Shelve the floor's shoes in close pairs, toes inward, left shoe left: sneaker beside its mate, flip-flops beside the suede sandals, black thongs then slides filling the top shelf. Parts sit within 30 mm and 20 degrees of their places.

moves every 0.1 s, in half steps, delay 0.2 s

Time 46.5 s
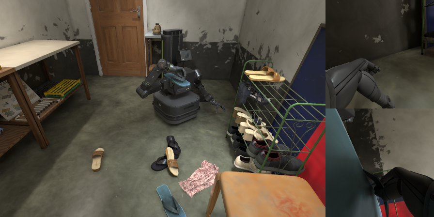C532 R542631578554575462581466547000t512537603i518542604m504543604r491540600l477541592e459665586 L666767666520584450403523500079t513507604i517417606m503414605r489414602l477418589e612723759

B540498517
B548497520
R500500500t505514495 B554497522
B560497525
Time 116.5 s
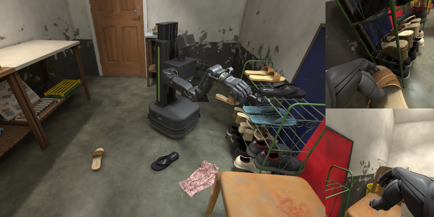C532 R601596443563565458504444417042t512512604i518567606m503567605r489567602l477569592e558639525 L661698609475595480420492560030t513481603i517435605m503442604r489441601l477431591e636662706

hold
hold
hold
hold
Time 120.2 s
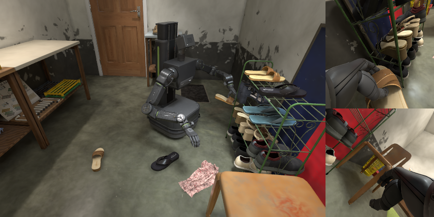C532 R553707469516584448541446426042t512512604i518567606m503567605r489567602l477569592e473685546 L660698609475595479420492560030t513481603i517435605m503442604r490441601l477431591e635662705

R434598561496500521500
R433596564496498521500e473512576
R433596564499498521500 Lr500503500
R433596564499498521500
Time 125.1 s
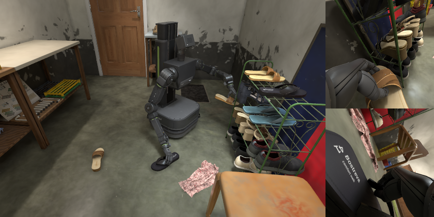C532 R512782496483581443560463429001t513535604i518548605m504549605r489546602l477545592e476699577 L661698609475595479420492560030t514481604i517435605m503442604r490441602l477431591e635662705

R499504498
Lt499493499
hold
hold
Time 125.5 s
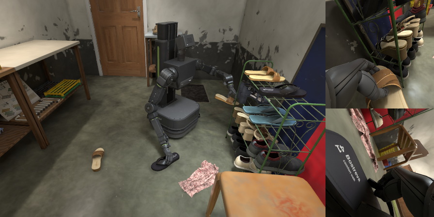C532 R512782496483581443560463429001t513535604i518548605m504549605r489545602l477545592e476699577 L661698609475595479420492560030t514481604i517435605m503442604r490441602l477431591e635662705

R499504498
Rt500514494m500495498r501498499
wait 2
R500478500
R502450499
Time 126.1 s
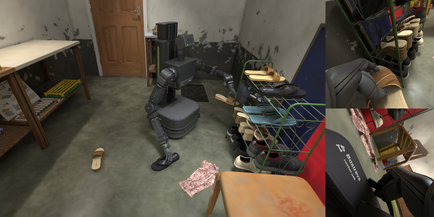C532 R512782496484581443560462429001t513535603i518549605m504549605r489546602l477545592e476699577 L661698609475595479420492560030t514481604i517435605m503442604r490441602l477431591e635662705

R504420499t498512496i500493498m500496499r500499500
R508404501500498500500t497509496i500494498m500497499
R525392506497490500500t497510496i500493498
R547388509497482500500t498513494m500496498
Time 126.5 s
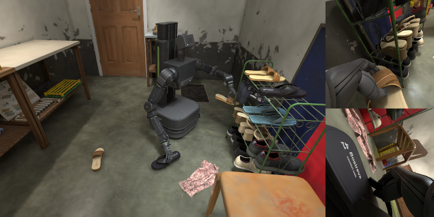C532 R512776496483581444560463429001t513534604i518549605m504548605r490545601l477545592e474698582 L661698609475595479420492560030t514481604i517435605m503442604r490441602l477431591e635662705

R569392515497474500500t498515494i499492497r500499500
R586400522498470501500
R594406526500466500500
R595408528500464500500e453454420
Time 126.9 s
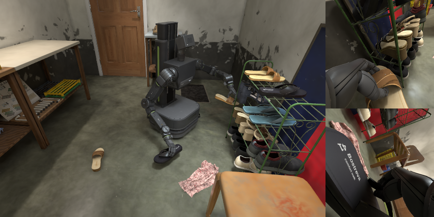C532 R519757497488580442565462435002t513534604i518548605m503548605r489545602l477545592e466694587 L661698609475595479420492560030t514481604i517435605m503442604r490441602l477431591e635662705

R595408525499464498500e466456410
R595406525499466498500e477458404
R594406523498466501500e488458400
R594404523498466501500e500458396
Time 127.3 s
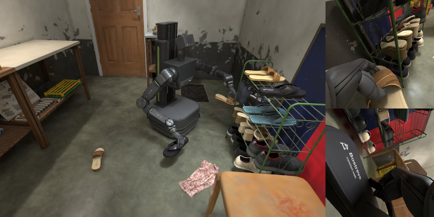C532 R536741502500580440577462450001t513534604i517548605m503548605r489545602l477545592e458686575 L660698609475595479420492560030t514481604i517435605m503442604r490441602l477431591e635662705

R592404525498464501500e509458394
R591402523499464498500e519456394
R588400523499464498500t497515494i500491497r500499500e528454395
R587396521499464498500e534450397
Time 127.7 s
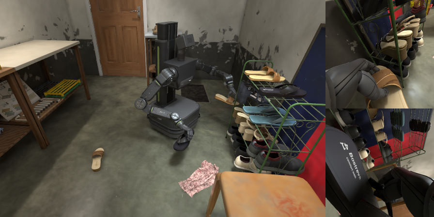C532 R553724506512579440586462467001t513534604i517548605m503548605r489545602l477545592e457679558 L660698609475595479420492560030t514481604i517435605m503442604r490441602l477431591e635662705

R584394521498464501500e541448403
R582390520497464500500e546446409 Ll500503501
R576388520497464500500
R573386519499464498500 Ll500502500
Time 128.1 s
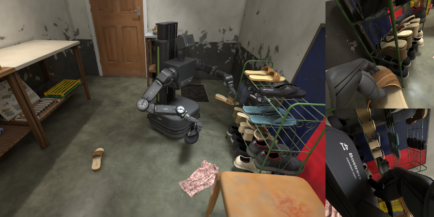C532 R569707511525579444591461486001t512534604i518548605m503548605r489545602l477545592e462672540 L661698609475595479420492560030t514481604i517435605m503442604r490441602l477431591e635662705

R570382519499462498500 Ll500501500
R569380517497462500500
R565376518497462500500
R563374519499462498500
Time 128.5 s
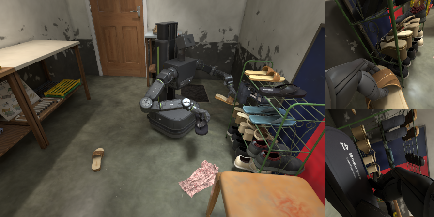C532 R583688515537578450592461507001t512534604i518548605m503548605r489545602l477545592e471663527 L660698609475595480420492560030t514481604i517435605m503442604r490441602l477431591e635662705

R560372519499462498500
R557370519499462498500
R555368518497462500500t496515493r500498499
R550368519497460500500
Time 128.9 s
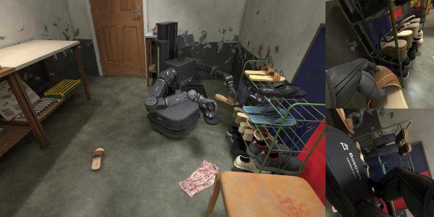C532 R594667519547578459588462528001t512534604i518548605m503548605r489545602l477545592e481655518 L660698609475595480420492560030t514481604i517435605m503442604r490441602l477431591e635662705

R547368522497460500500 Ll501502500
R544368521499460498500
R543368523500460500500
R538366523500460500500
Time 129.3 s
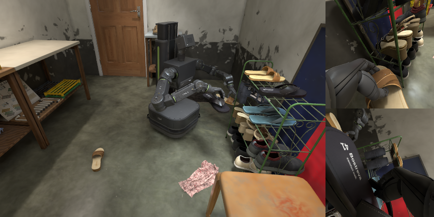C532 R604645523555578469579463549001t512534604i518548605m503548605r489544602l477545592e496649512 L661698609475595480420492560030t514481604i517435605m503442604r490441602l477431591e635662705

R536366523497460500500
R533366523497462500500
R533366523497462500500e592412505
R531368524497462500500e574390511 Le500502497
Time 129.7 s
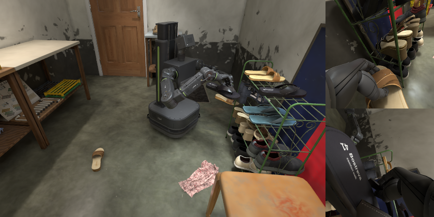C532 R611622527561578483565463567001t512534604i518548605m503548605r489544602l477545592e514641509 L661698609475595479420492560030t514481604i517435605m503442604r490441602l477431591e635661705

R530370522497462500500e557378519
R527376519497466500500e552376528
R524394514499472498500e547392532
R517416512499478498500e537416532 Ll500502500
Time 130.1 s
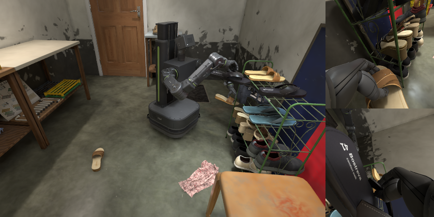C532 R617599531563578497548465581001t512534604i518548605m503548605r489544602l477545592e528624511 L661698609475595479420492560030t514481604i517435605m503442604r490441602l477431591e635662705

R508448507e522450521
Re511478511
hold
hold
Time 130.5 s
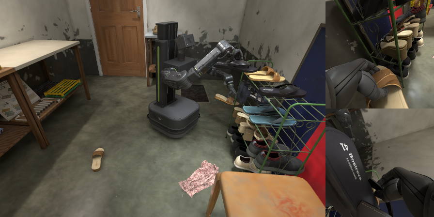C532 R621584534563578506535465587001t512534604i518548605m503548605r489544602l477545592e535608516 L661698609475595479420492560030t514481604i517435605m503442604r490441602l477431591e635662705

R498498501
hold
B502495506
B506485517
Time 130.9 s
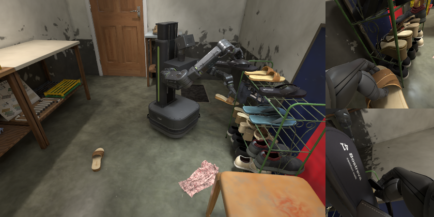C532 R621583534563578506535465587001t512534604i518548605m503548605r489544602l477545592e536607516 L661698609475595479420492560030t514481604i517435605m503442604r490441602l477431591e635662705

B511473530
B516463541
B520455550
B522449557
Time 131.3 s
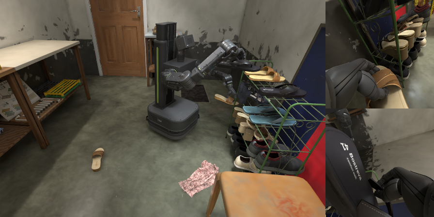C532 R625583532562578510529465589001t512534604i518548605m503548605r489544602l477545592e539607510 L659698609476595478417492555030t514481604i517435605m503442604r490441602l477431591e629662704

B524444563
B526442566
B527441567
B527442566
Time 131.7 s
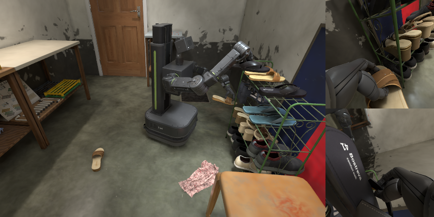C532 R635583526560578521513465593001t512534604i518548605m503548605r489544602l477545592e554607491 L655698608481595474408492539030t514481604i517435605m503442604r490441602l477431591e610662697

B525445563
Rt496514494i499491496m501496498r501499500 B522451556
B518458548
B514466538
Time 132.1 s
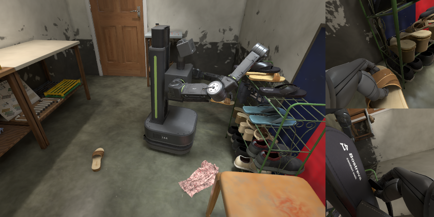C532 R648583522554578532494465593001t512534604i518548605m503548605r489544602l477545592e575607472 L651698607486595471402492520030t514481604i517435605m503442604r490441602l477431591e589662685

B510475527
B506486515
hold
hold
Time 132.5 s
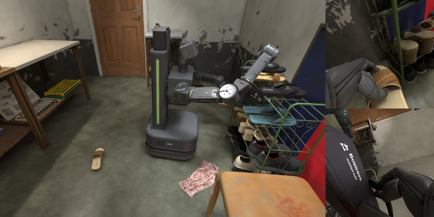C532 R654583521551577538485465592001t511534604i518548605m504548604r490545602l477545592e589607462 L649698605489595470401492510030t514481604i517435605m503442604r490441602l477431591e577662675

hold
hold
hold
hold
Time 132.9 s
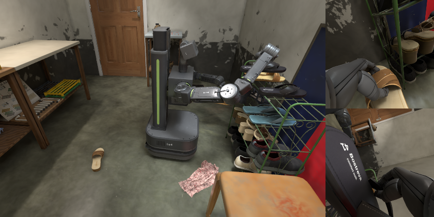C532 R654583522551578538484465592001t511534604i518548605m504548604r490545602l477545592e590607462 L649698606489595469401492510030t514481604i517435605m503442604r490441602l477431591e577662675

R521504501501506502500e503492508
R548514503501512502500e503482513
R576526504500514503500e509478528
R589538504498514501500e522486541
R591550503496510501500
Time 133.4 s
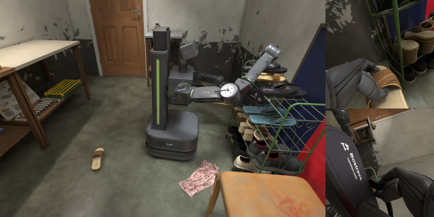C532 R658584522551578537487464593001t511534604i518548605m504548604r490545602l477545592e591606463 L649698606489595469401492510030t514481604i517435605m503442604r490441602l477431591e577662675

R583562499497508500500t497515494
R569566497497504500500
R554568494
R535562496
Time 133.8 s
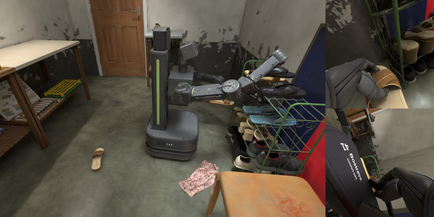C532 R674593523552579533494465593001t511534604i518548605m504548604r490545602l477545592e595605470 L649698606489595469401492510030t514481604i517435605m503442604r490441602l477431591e577662675

R518552497
R506542498
R500534497
R499522498
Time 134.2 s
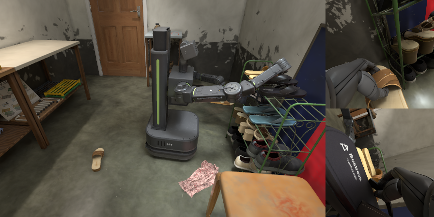C532 R681604522552579532494465594001t511534604i518548605m504548604r490545602l477545592e599611473 L649698606489595469401492510030t514481604i517435605m503442604r490441602l477431591e577662675

hold
hold
hold
R497500500t499508497i500496499m500498500r500499500 L492514503500494500500
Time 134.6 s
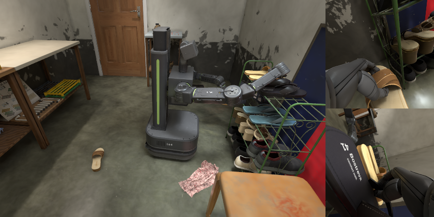C532 R682609522553579532494466594001t511534604i518548605m504548604r490545602l477545592e599614471 L649698606489595469401492510030t514481604i517435605m503442604r490441602l477431591e577662675

R497498500t501500500i500499500m500499500r500499500 L486534508500486503500
Rt500499500i500501500m500501500r500501500l500501500 L477558513500478503500
Rt500498500i500501500m500502500r500502500l500502500 L469574516500472503500
Rt499498500i500502500m500503500r500503500l500503500 L465578514500472503500
